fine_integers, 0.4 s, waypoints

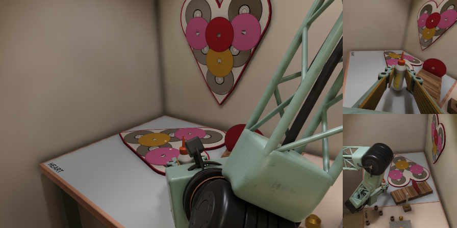R 595 37 98, 59 75 -30, 79 -61 5, 35. Camera 192 -330 411, 67 67 -32, 69 -72 -6
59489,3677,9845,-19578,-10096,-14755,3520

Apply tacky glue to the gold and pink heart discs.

59425,3202,7104,-19201,-9437,-14726,2596
